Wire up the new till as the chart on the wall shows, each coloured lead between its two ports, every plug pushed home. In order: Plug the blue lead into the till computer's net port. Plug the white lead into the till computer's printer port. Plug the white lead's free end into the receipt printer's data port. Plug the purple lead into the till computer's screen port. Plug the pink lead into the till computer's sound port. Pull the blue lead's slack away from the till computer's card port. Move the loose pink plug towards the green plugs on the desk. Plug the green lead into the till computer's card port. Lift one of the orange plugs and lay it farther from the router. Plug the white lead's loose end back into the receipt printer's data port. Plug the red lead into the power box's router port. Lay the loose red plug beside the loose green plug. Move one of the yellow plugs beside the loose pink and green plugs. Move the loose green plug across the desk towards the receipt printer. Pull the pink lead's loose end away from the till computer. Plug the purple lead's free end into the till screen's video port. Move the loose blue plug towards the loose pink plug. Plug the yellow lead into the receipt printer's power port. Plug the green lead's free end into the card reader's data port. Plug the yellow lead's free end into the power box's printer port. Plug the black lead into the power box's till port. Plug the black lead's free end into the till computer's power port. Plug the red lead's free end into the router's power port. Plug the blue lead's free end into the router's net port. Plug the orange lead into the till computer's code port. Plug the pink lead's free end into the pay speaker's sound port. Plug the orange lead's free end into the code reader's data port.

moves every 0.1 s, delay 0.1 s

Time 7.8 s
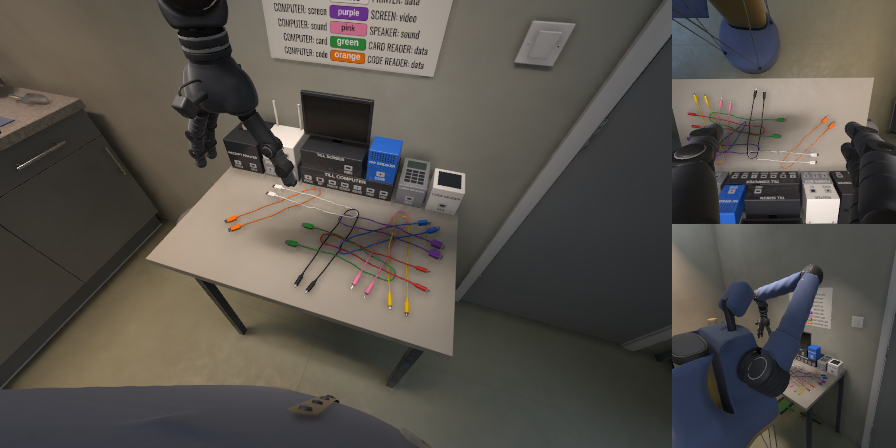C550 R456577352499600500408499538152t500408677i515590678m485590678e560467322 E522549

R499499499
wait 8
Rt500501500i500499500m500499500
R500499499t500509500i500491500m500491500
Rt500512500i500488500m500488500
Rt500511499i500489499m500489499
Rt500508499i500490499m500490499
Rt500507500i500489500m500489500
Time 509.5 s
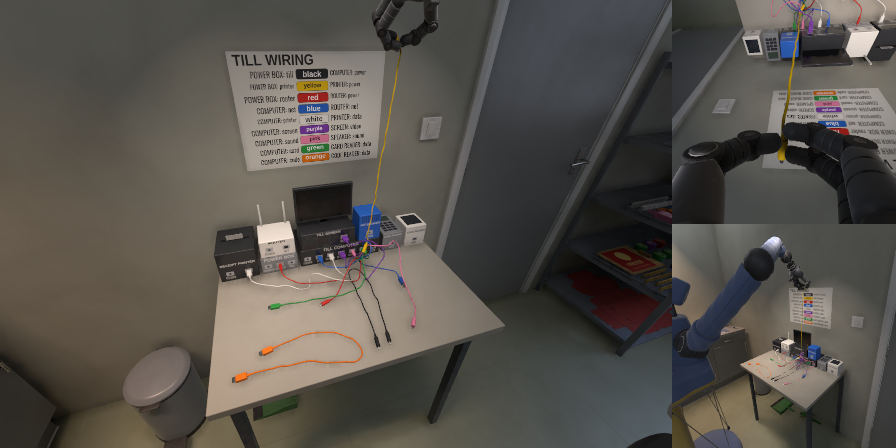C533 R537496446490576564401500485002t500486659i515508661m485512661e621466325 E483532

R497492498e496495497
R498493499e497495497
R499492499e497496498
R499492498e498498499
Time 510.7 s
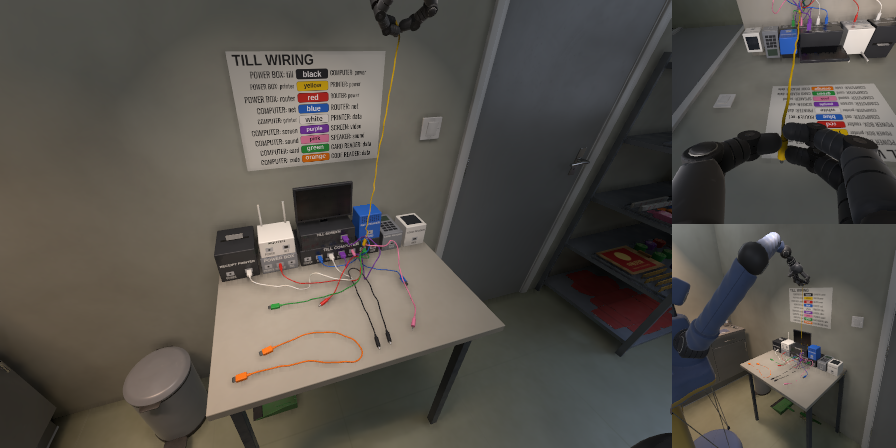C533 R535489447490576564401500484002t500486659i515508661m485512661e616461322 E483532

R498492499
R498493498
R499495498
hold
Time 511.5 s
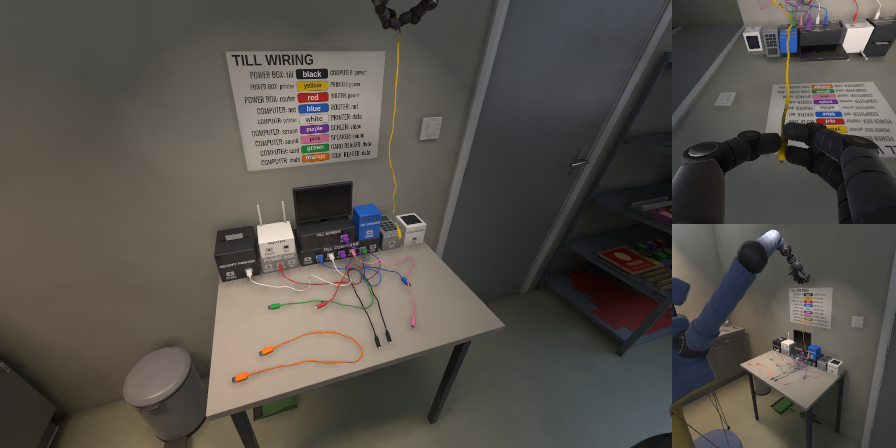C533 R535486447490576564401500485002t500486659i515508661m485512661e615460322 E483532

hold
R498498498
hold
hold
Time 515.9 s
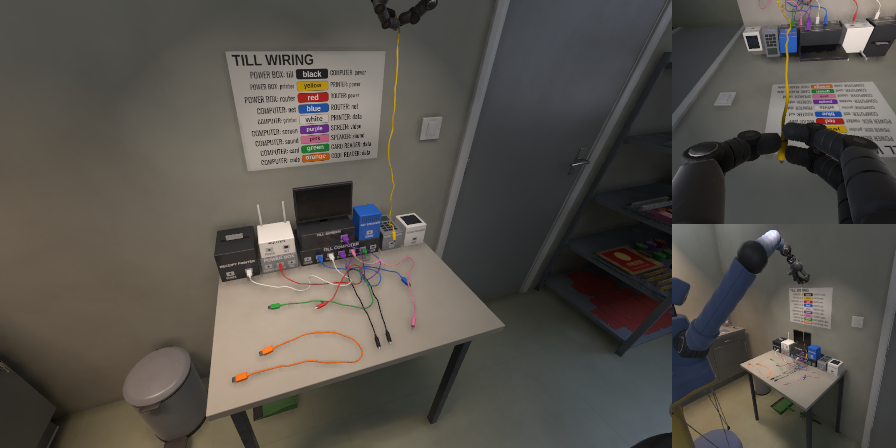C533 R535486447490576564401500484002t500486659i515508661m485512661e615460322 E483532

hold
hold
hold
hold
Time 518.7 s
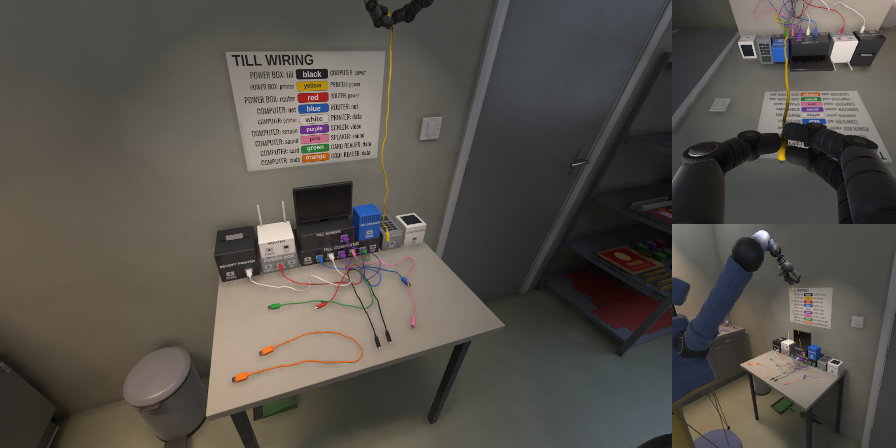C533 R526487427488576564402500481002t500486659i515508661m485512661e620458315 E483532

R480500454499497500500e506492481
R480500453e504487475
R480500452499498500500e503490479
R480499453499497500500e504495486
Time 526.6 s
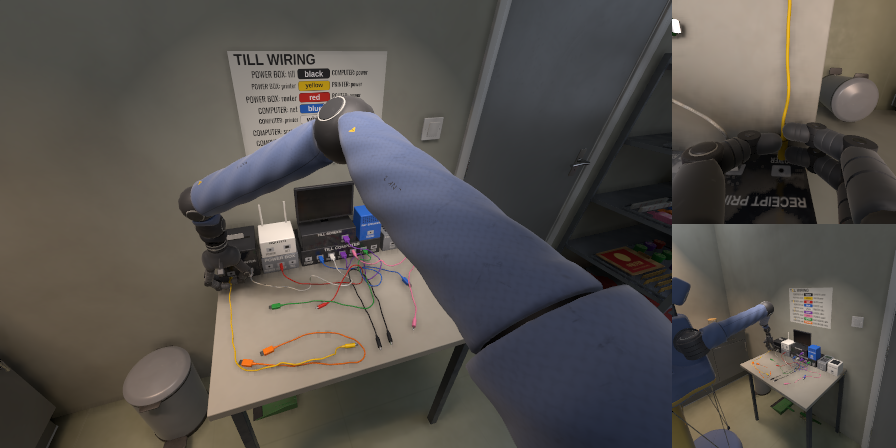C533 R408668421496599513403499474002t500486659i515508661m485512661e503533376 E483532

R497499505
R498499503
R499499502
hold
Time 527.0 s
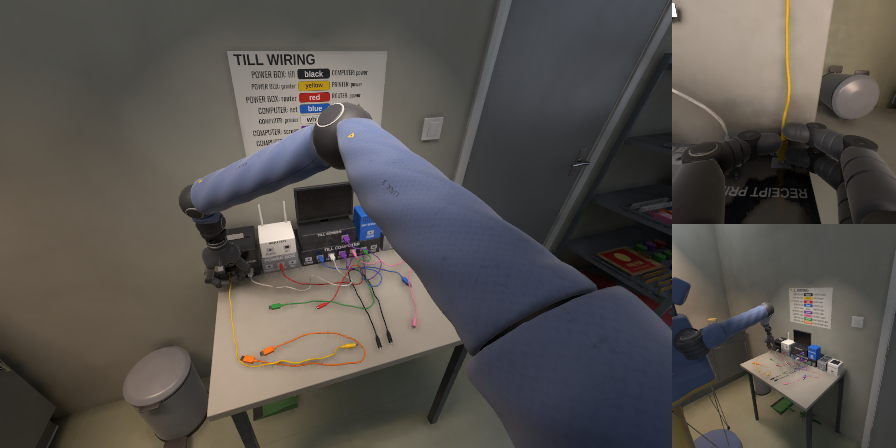C533 R407668423496599514403500474001t500486659i515508661m485512661e503534377 E483532

hold
R498499503
R497498506
R497498509
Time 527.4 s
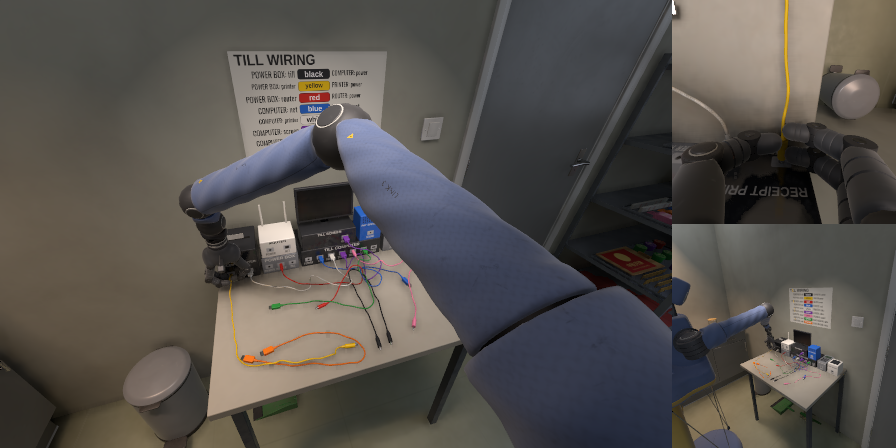C533 R407669424496599514403500474002t500486659i515508661m485512661e502535377 E483532

R496498510
R497498508
hold
hold
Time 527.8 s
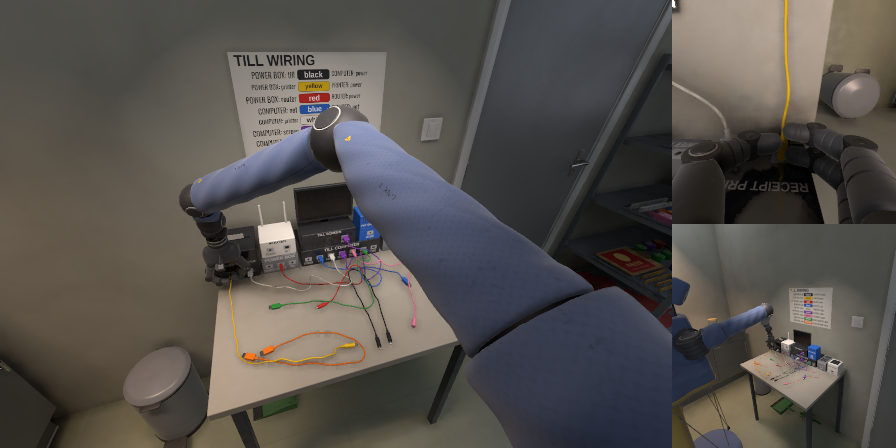C533 R406668426496599513403500474002t500486659i515508661m485512661e501536377 E483532

R499498502t500514491i500489493m500488493
R500498499t500506495i500498496m500496496
R500498498t500497499i500508499m500504499
Rt500494499i500511499m500507499
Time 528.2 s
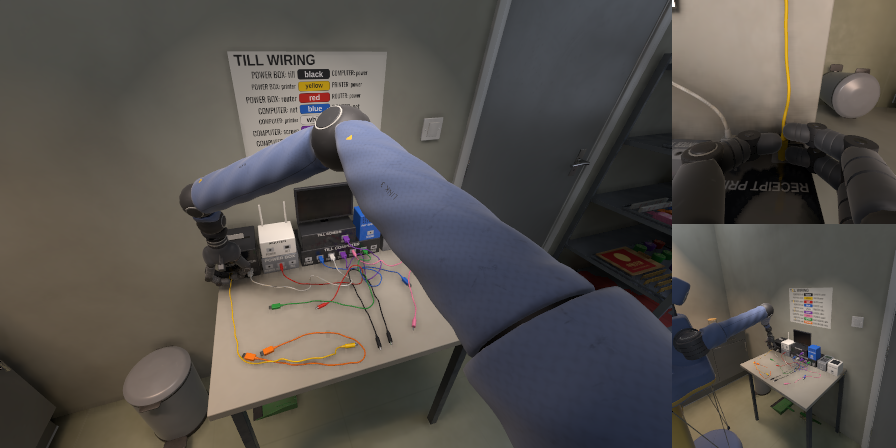C533 R407668425496599514403500474003t500486658i515510659m485513660e502535376 E483532

R500496496t500493501i500511501m500507500
R501493493t500495501i500506501
R502488489t500498500m500502500
R505484485500499500500
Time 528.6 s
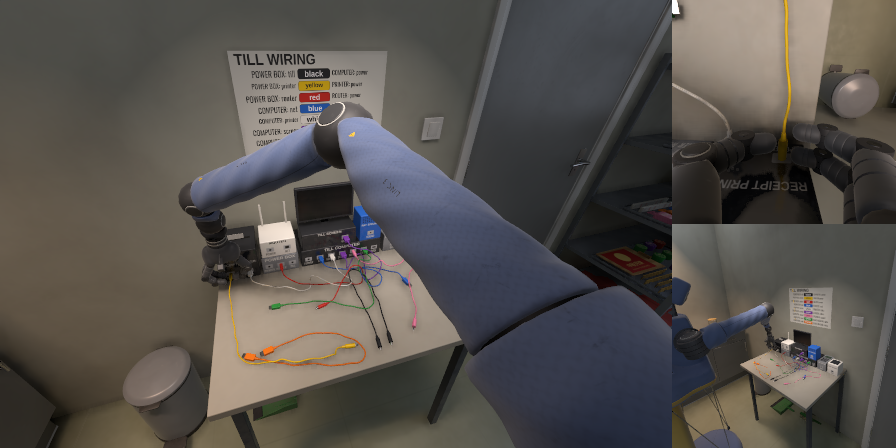C533 R407666423496599514403499474018t500479659i515519660m485519660e504533376 E483532

R510481481500494500500e513483501
R517479479500488500500t500499500i500501500m500501500e520476501
R526481479501478500500e531474503
R534484481501468500500t500498500i500502500e540473504
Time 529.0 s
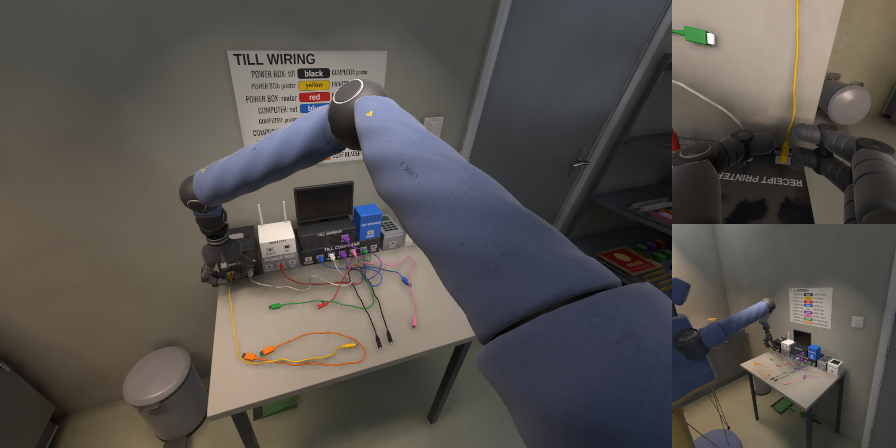C533 R414658415493599514410500457019t500479658i515520660m485520660e514522377 E483532

R538488484501460501500i500501500m500501500e546475504
R540491486500456501500e548476502
R541495487500455502500e546480501
R540496487500454502500e544483500
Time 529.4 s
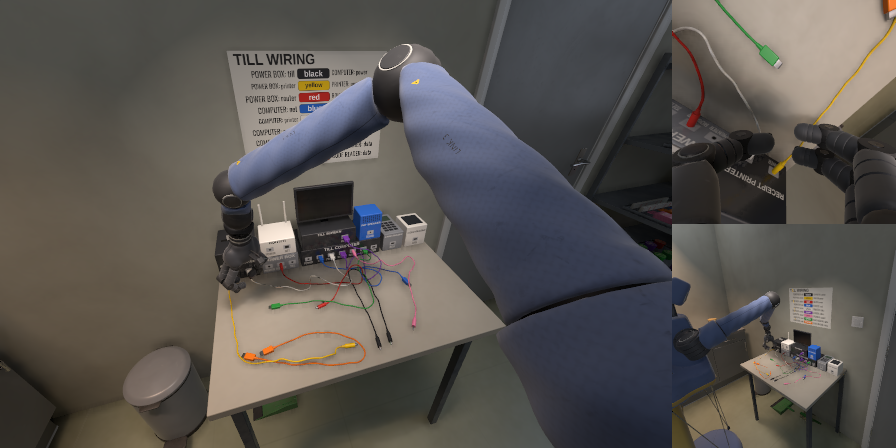C533 R430655409484598510451501413021t500477658i515521660m485521660e533510377 E483532

R540496487499455502500e539484498
R539496488499458502500e536488498
R535495489499466502500e538500502
R529495490499475501500e540513506
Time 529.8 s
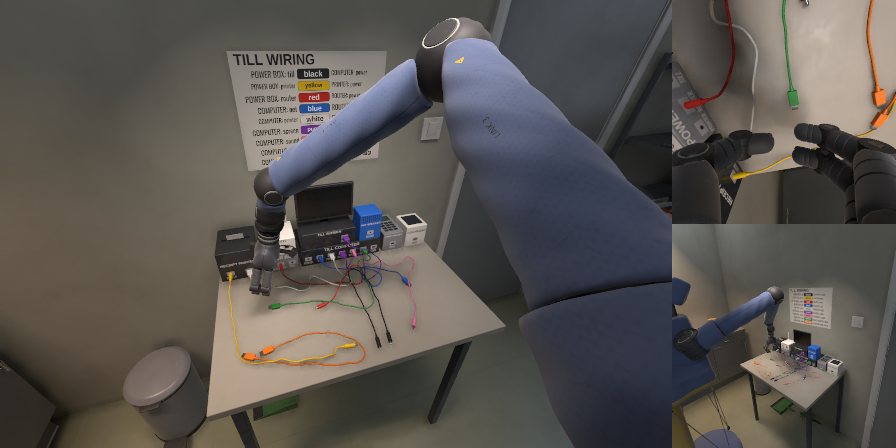C533 R446653403479598499508501400021t500477658i515521660m485521660e550505377 E483532

R521497493499484500500e531516506
R512497496499492500500e518512504
R504498497e507508503
hold
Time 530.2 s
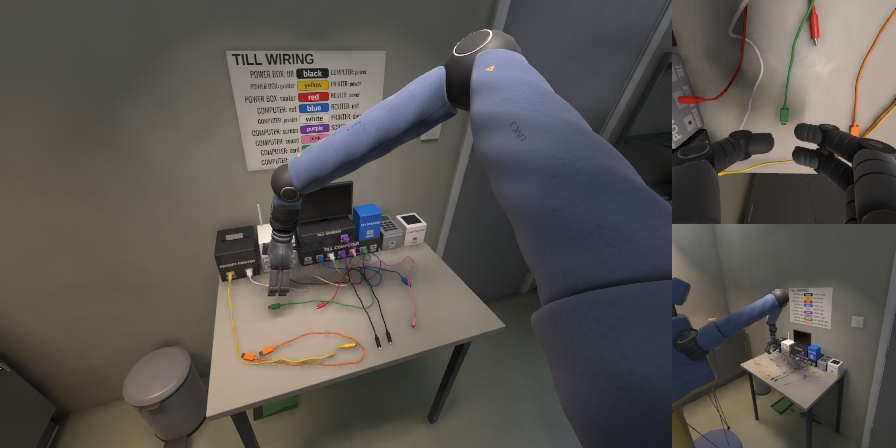C533 R452653401479598495523500403021t500477658i515521660m485521660e559509378 E483532

hold
hold
hold
R499505499501500499500e500514505
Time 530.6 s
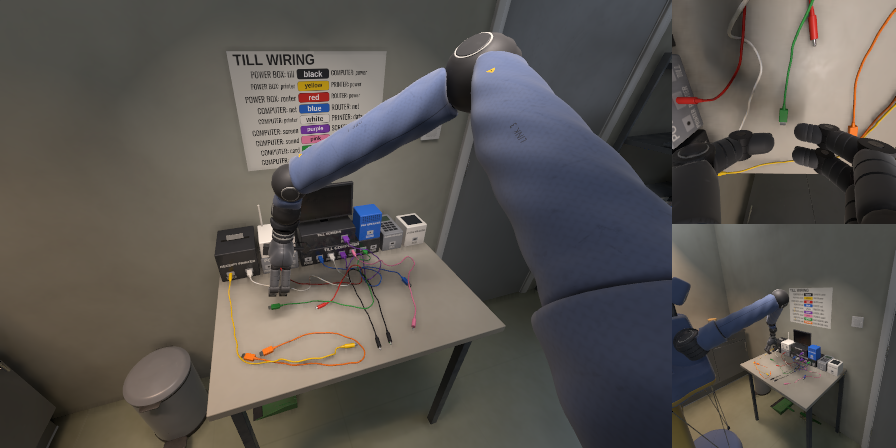C533 R452653401479598495523500403021t500477658i515521660m485521660e559509378 E483532

R499513499501500497500e499526509
R499525499501500496500e495538513
R498533499502500495500e487537512
R498535498502501495500e481530509
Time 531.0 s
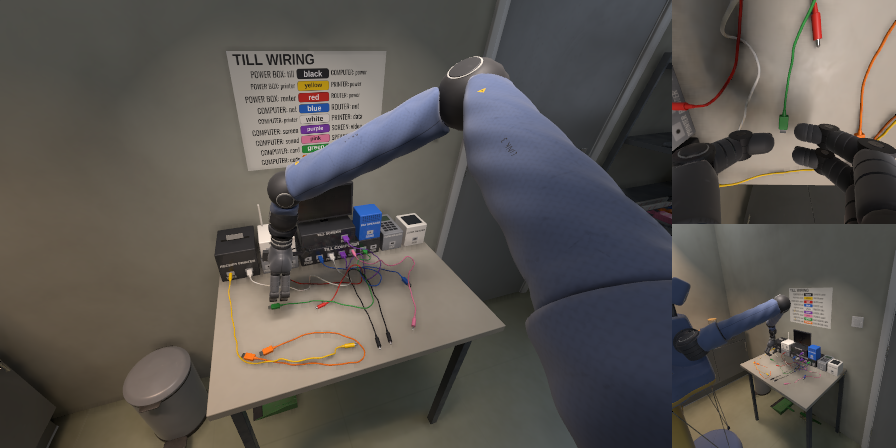C533 R452663402484599496523500403021t500477658i515521660m485521660e557521382 E483532

R498530497502501496500
R499522498
R500515499501500499500
R500509499
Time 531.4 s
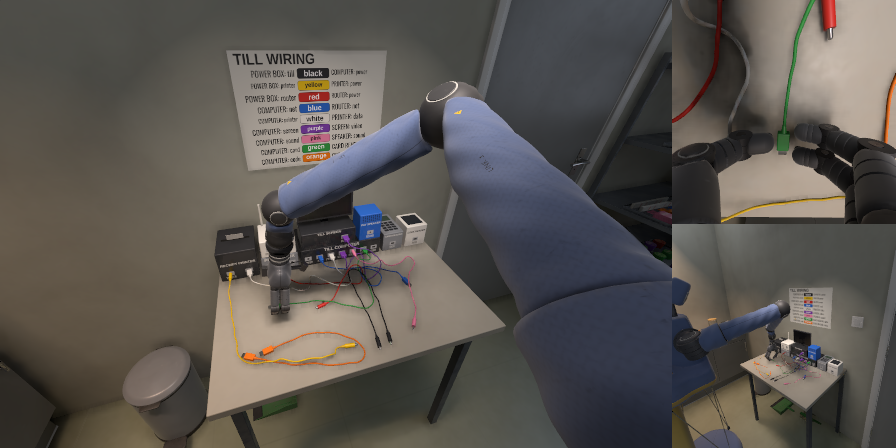C533 R452673401488599497522500403021t500477658i515521660m485521660e552528384 E483532

R500506499
hold
hold
Rt500505500i500496500m500496500
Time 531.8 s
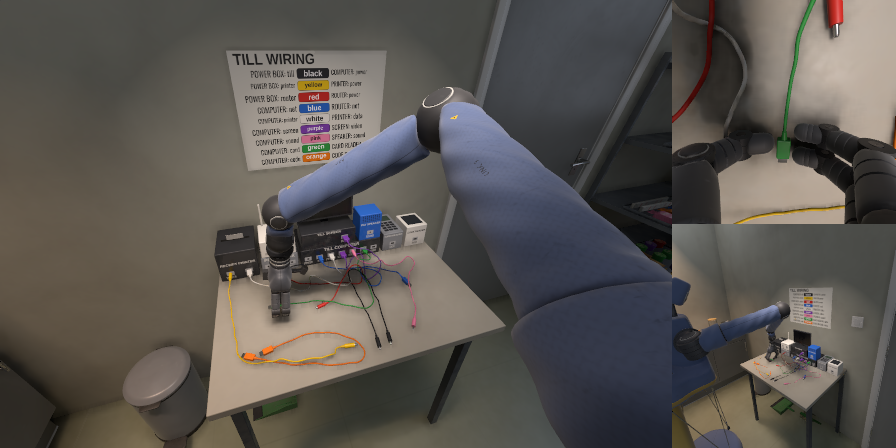C533 R452675401488599498522500403021t500477658i515521660m485521660e552529384 E483532

Ri500495500m500495500
Rt500505500i500495500m500495500
Rt500503500i500495500m500495500
Rt500499500i500495500m500498500
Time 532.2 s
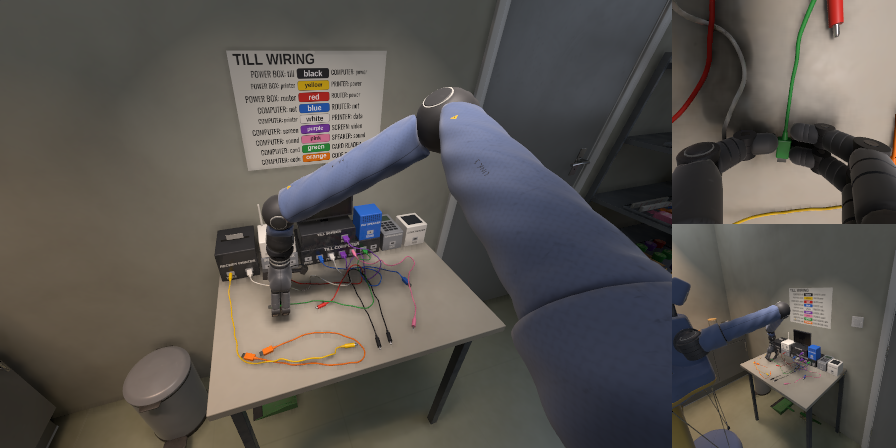C533 R452675401488599498522500403011t500482658i515515660m485516660e552529384 E483532

Rt500498500i500495500m500500499
Ri500495500m500501499
Ri500495500
Ri500495500
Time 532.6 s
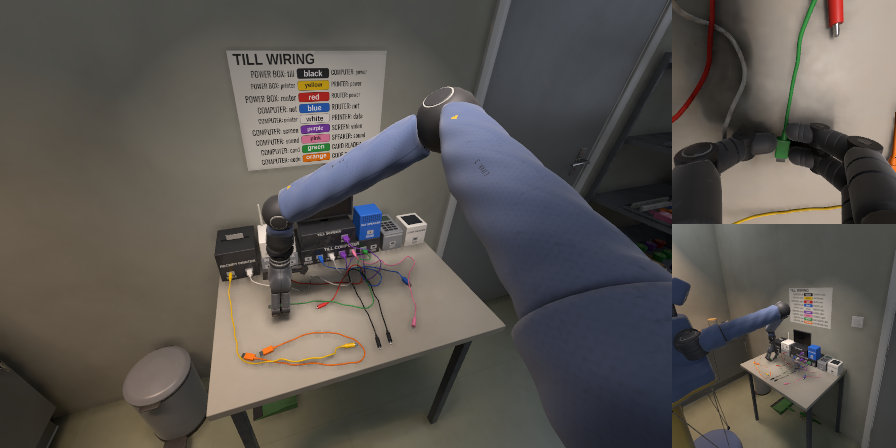C533 R452675401488599498522500403010t500480658i515510660m485516660e552529384 E483532

Ri500495499
Rt500501500i500499499
Rt500504499i500499499m500498500
Rt500505498i500498498m500497499
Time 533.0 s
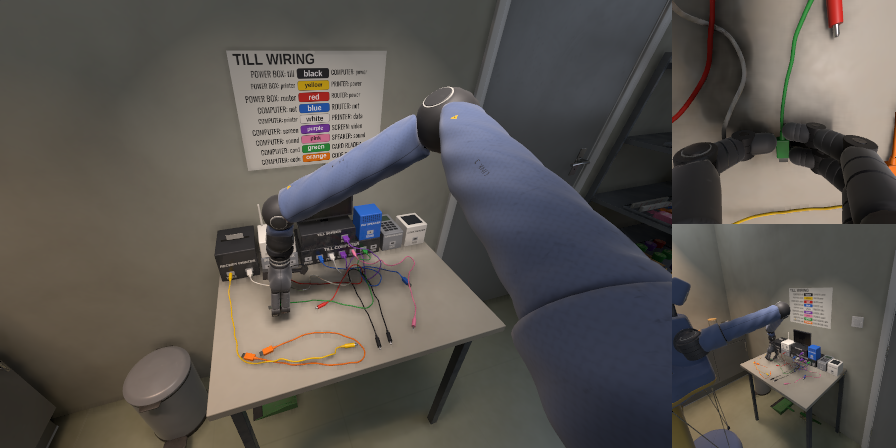C533 R452675401488599498522500403009t500481659i515508660m485517660e552529384 E483532

Rt500505498i500497498
hold
Ri500496498m500497499
Rt500505498m500496499
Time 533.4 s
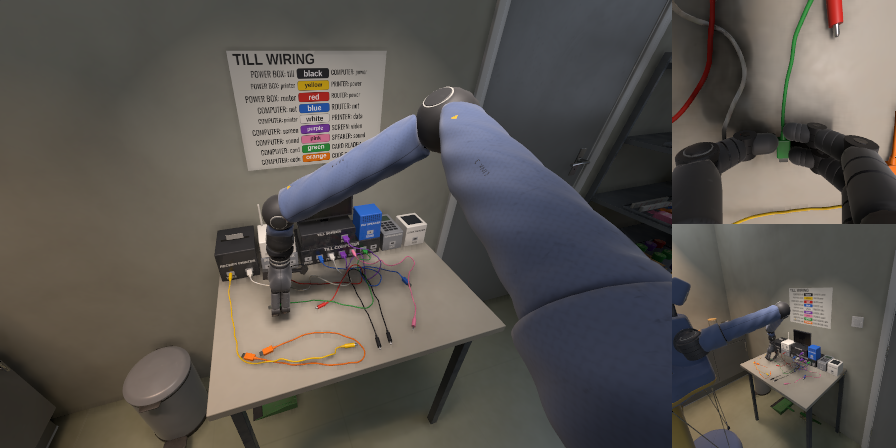C533 R452675401488599498522500403008t500482658i515508660m485516660e552529384 E483532

hold
R499496499t500506497i500495497m500495498
R499493499t500504499i500496498m500497499
R501486499
R504479498500501500500m500497499
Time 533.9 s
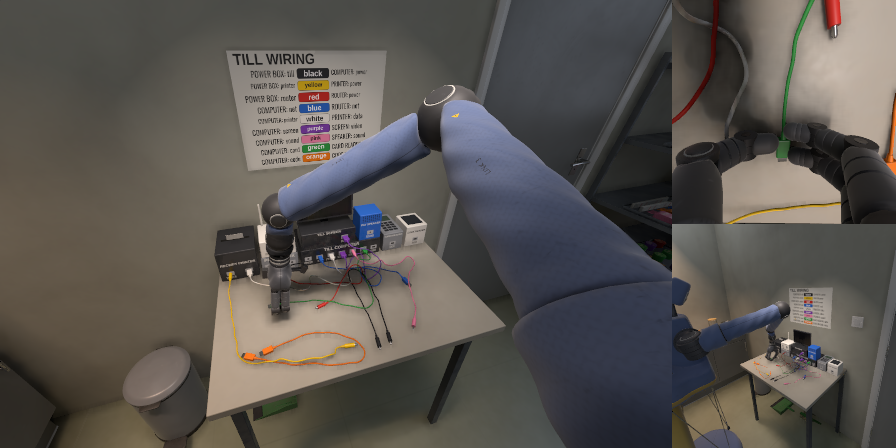C533 R452672401488599498522500403007t500483658i515509661m485516660e553527384 E483532

R509469498500503500500t500505498i500494497
R514462499500504499500e519478494
R521455500500505499500t500506497m500495498e525472491
R524453499499505499500e530471489
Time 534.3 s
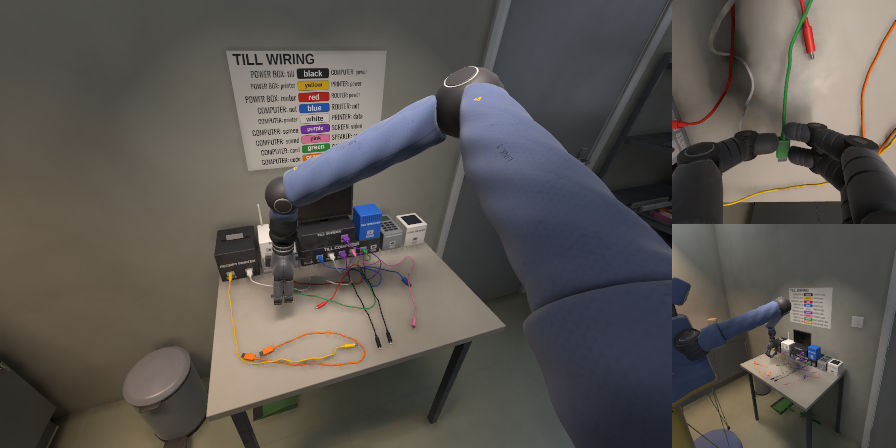C533 R458658401488599499517501401007t500483659i515509661m485516660e561518381 E483532

R527450499499506500500t500507497i500492496e535472487
R529450499500507500500t500507496m500494497e536473485
R532451498500508500500e539477484
R535454498499510500500t500509496i500491495m500493497e541479482
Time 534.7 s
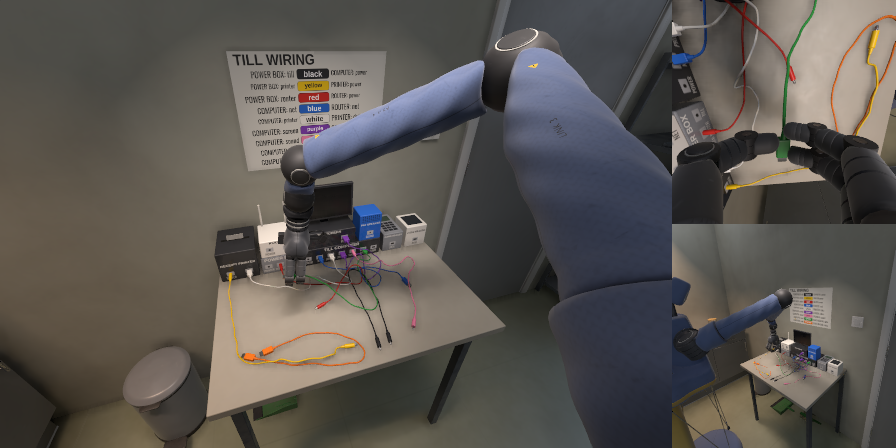C533 R471637401487599500507501400007t500483659i515509662m485515660e577505374 E483532

R540456498499512500500
R544457497499513500500
R545458497499514500500t500510495i500489494m500491496
R545459497500514500500t500511494m500491495e548488475
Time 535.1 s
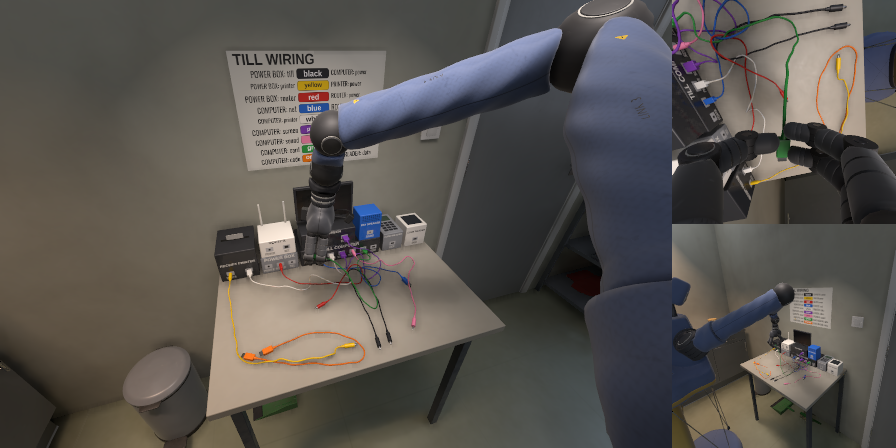C533 R489619400486599502488500401006t500483659i515509662m485515661e598498364 E483532

R546461497500515500500e547489473
R547464497500515500500t500512493i500488493m500490495e547494472
R551473498499517500500e547501473
R554481500499519499500e546506474
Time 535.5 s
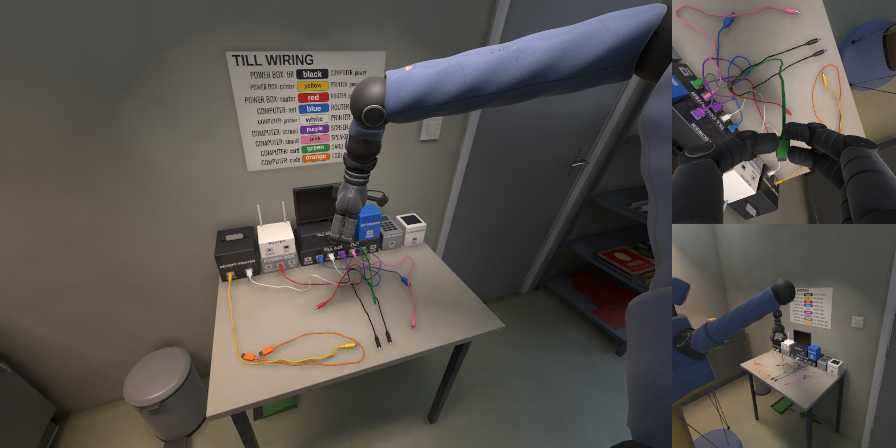C533 R509605399485599506466500406006t500483659i515509662m485515661e619495352 E483532

R557489501500520499500t500513492i500487492m500489494e546512474
R559495501500521499500e545516474
R560499501500522499500t500514492i500486492m500488494e543519474
R560500502499523499500e541521474
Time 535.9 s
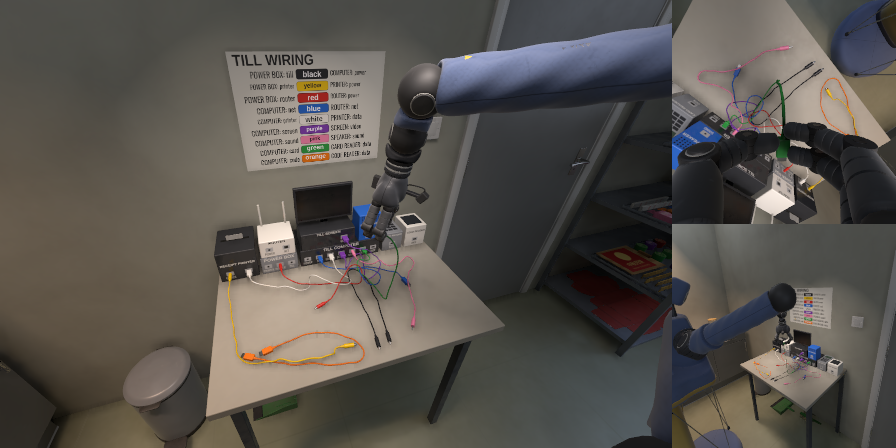C533 R533603400487599510440500420006t500483659i515508662m485515661e638501340 E483532

R559502503500522499500t500515491i500485491m500487493e537523475
R557506504500520498500e534524477
R552513507500518498500t500516490i500485490e529526482
R548521511500517498500e523525486
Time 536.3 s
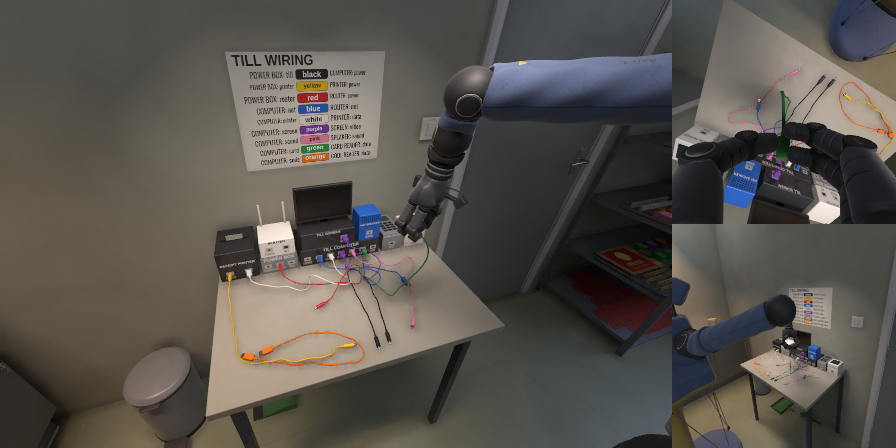C533 R557606402490599512419499441006t500483659i515508662m485515661e653511330 E483532

R545528514500516499500e520528489
R542531515500514499500e517527491
R541533516500513499500e515525492
R538532516501512499500
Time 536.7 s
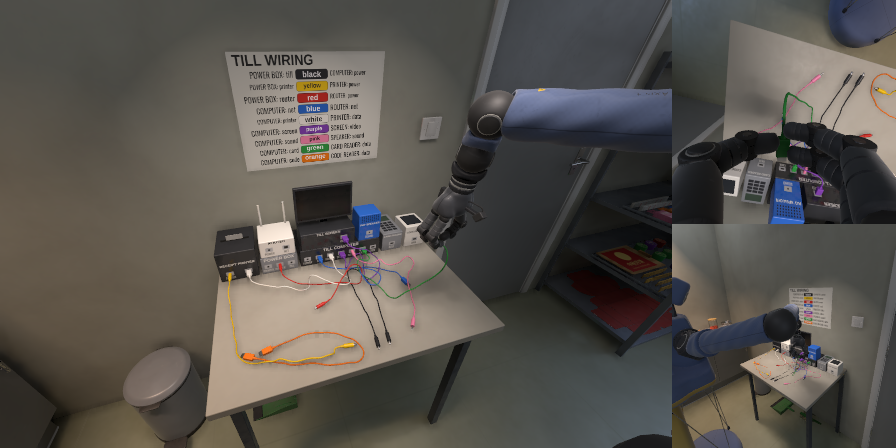C533 R576619409493599513409499459006t500483659i515508662m485515661e661522325 E483532

R530533519501511499500
R521534522501509499500
R508534527501505499500e489504517
R498535530501502499500
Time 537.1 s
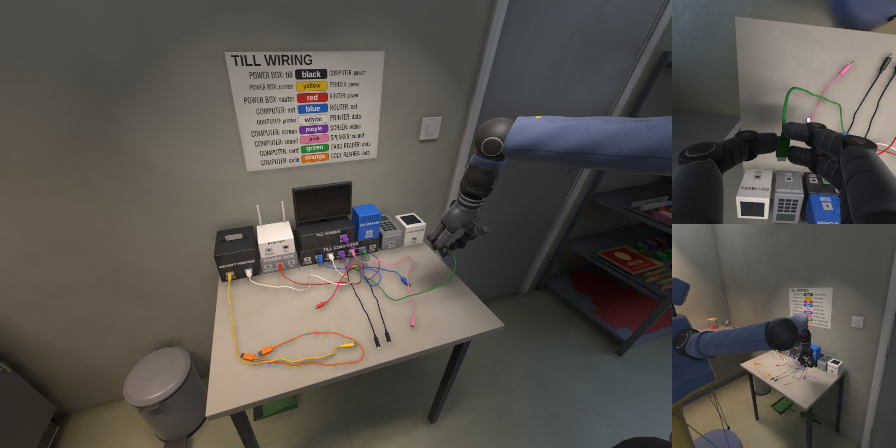C533 R585634418495599514404499471006t500483659i515508662m485515661e660527328 E483532

R492535533
R490535533501500500500
R486532533501500502500e474505530
R481528532501500503500e474506529
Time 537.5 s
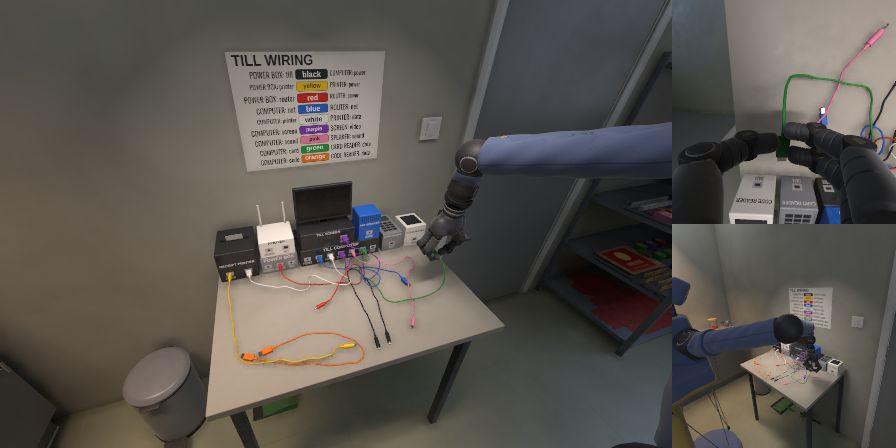C533 R582649432495599513404499472006t500483659i515508662m485515661e650527340 E483532

R475522531500500505500e474508528
R471518531500500507500e475509526
R470516530500500507500
R470516529500500507500
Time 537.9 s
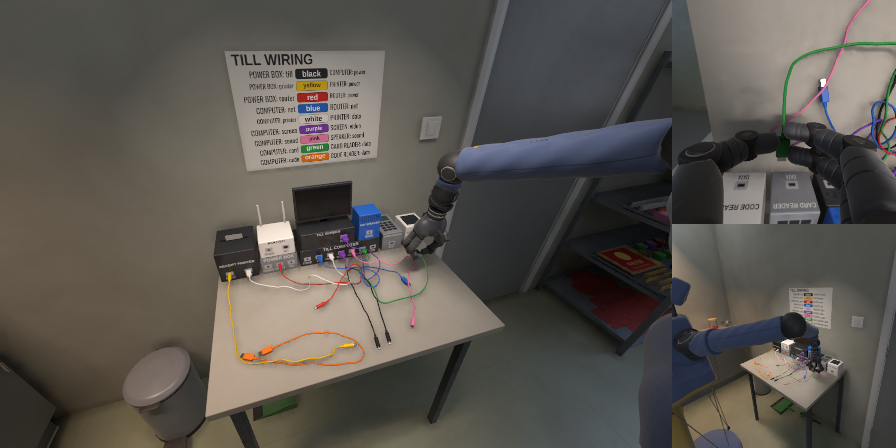C533 R571658445487598512404491472006t500483659i515508662m485515661e639530352 E483532

R473516528500500506500e479525523
R479516527500500504500e483533520
R485515523501500503500e487534516
R490513518e490529512
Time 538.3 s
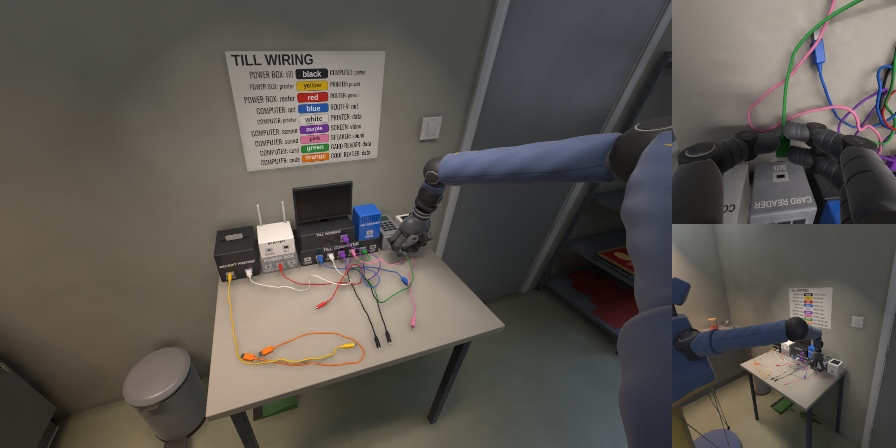C533 R563665457481598510405485473006t500483659i515508662m485515661e631540360 E483532

R494507512e493521508
R496503506e494515506
R498500502e497509503
hold
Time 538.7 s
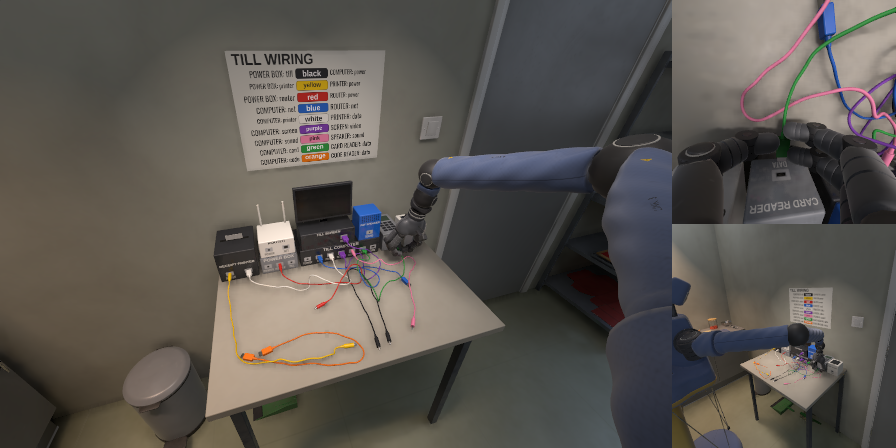C533 R561668461481597511405484472006t500483659i515508662m485515661e630545362 E483532

hold
hold
hold
hold
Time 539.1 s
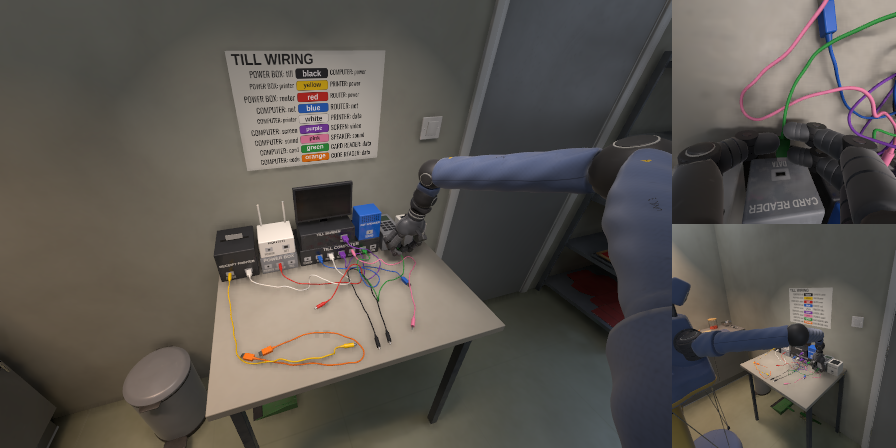C533 R561668461481597512405484472006t500483659i515508662m485515661e630545362 E483532

R498498502500500498500
R497497505501500496500
R495497509502500493500
R496497510502500492500
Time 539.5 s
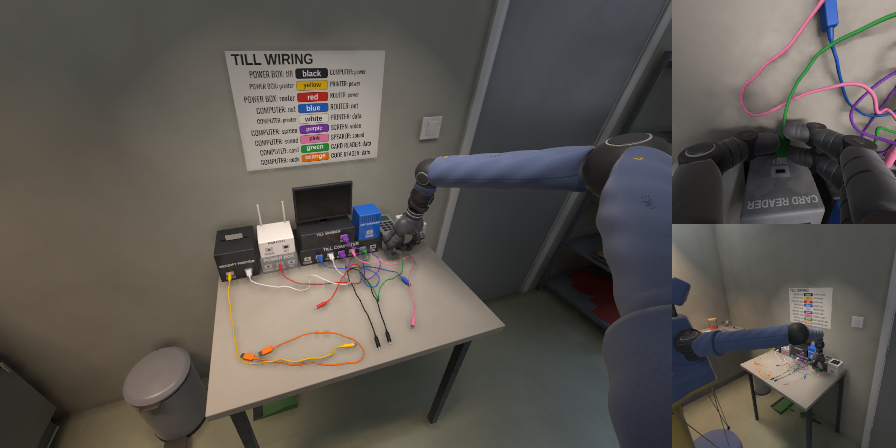C533 R561668463486598513405490472006t500483659i515508662m485515661e626544364 E483532

R495497510
R497498508
R498499505500500499500
hold
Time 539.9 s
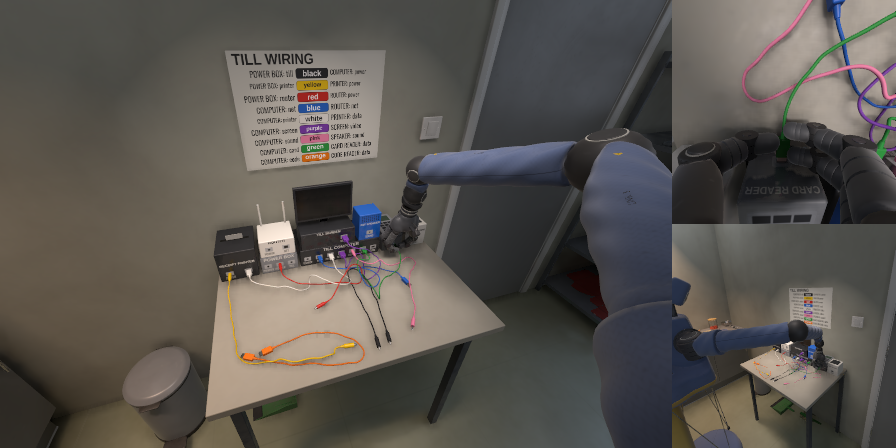C533 R560667467490599513404494472006t500483659i515508662m485515661e621544367 E483532

R498498501
hold
hold
hold
R498498503
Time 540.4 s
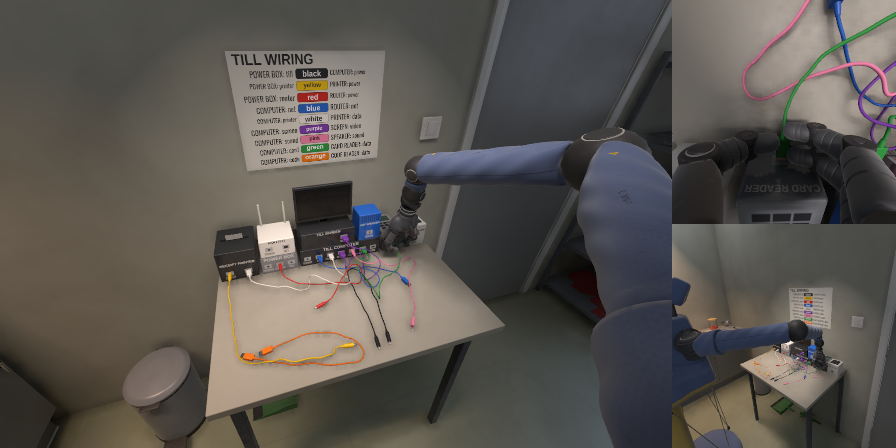C533 R559667467491599513404495472006t500483659i515508662m485515661e620544368 E483532

R497498505
R497498508
R496497509
hold
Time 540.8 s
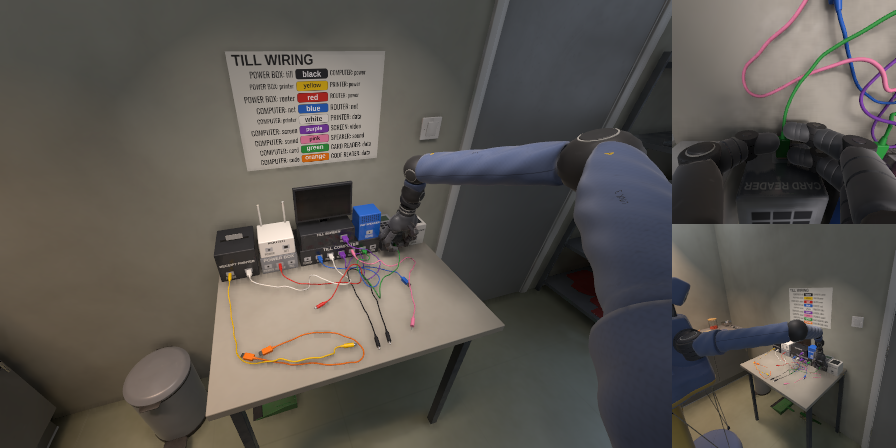C533 R559667469491599513404494472006t500483659i515508662m485515660e618544369 E483532

hold
hold
hold
R499498501t500514491i500487491m500489494
R499498499t500506495i500497495m500496497
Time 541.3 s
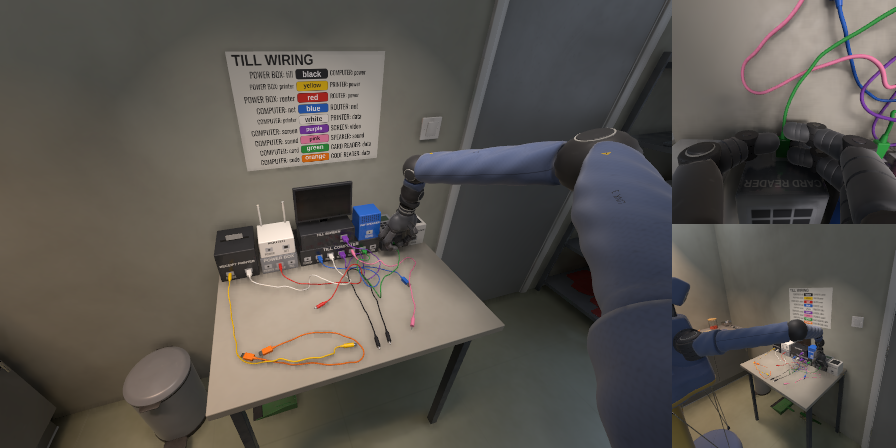C533 R559667469491599513404495472006t500483659i515508662m485515661e618544369 E483532

R499498498t500497499i500509497m500504499
R499497498t500494500i500513498m500507500
R499495498t500493501i500514500m500508501
R500492496t500494501i500508501m500505501
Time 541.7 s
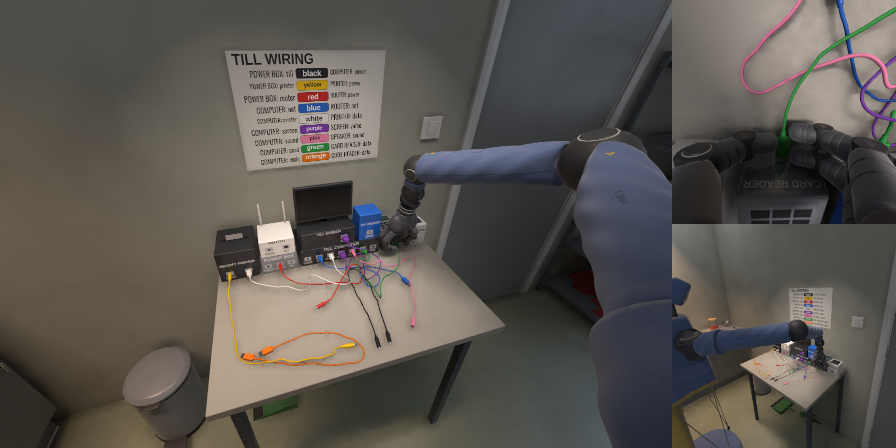C533 R559667468490599513404494472019t500478659i515519660m485520660e619544368 E483532

R502488491t500498500i500503500m500501500
R503484485500501500500t500501500i500499500m500499500
R502481477500502500500e515492490
R498479470500505500500t500503500i500497500m500497500e517490488
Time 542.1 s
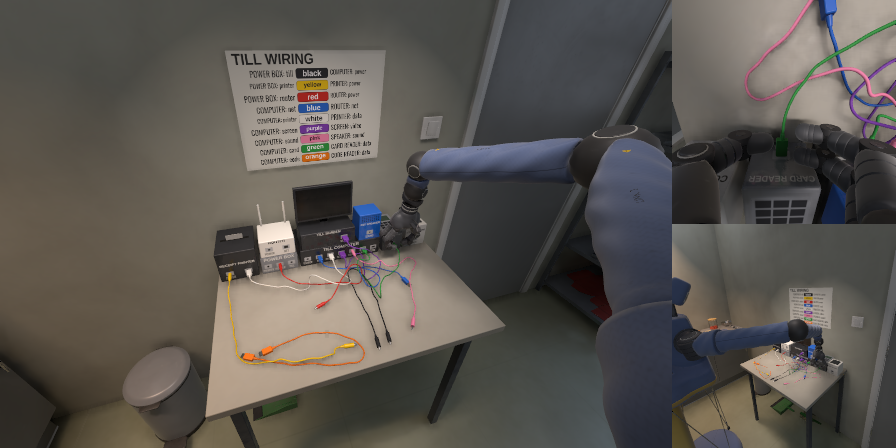C533 R560662463491599514404495473022t500477659i515521660m485521660e625541364 E483532

R491480461500510499500t500504498i500498499m500498499
R482484454500514499500t500502500i500498500m500498500
R475489450500518499500t500503498i500497499m500497499
R470493448500521499500t500500501i500499500m500499500e504499497
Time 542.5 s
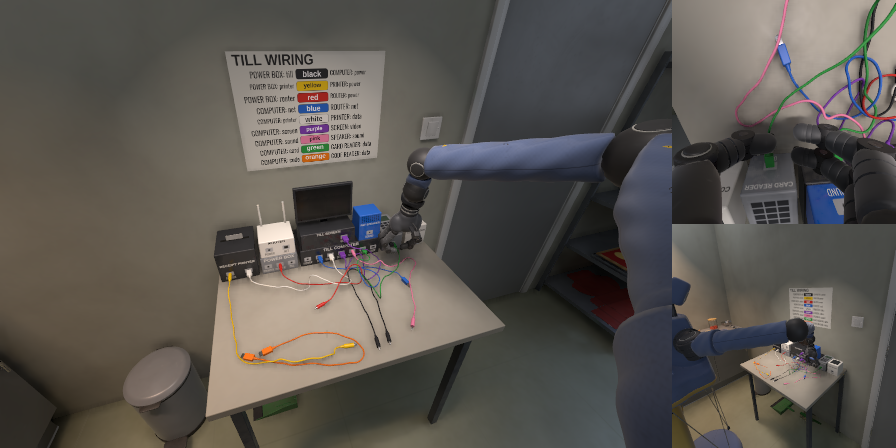C533 R553656446494598516400496493016t500480658i515519660m485519660e632539359 E483532

R468496446500522499500t500503499i500498499m500497499e498497501
R467497445500522499500t500499501i500500501m500501501e492497505
R468497446500522499500
R468497446500522499500i500501501
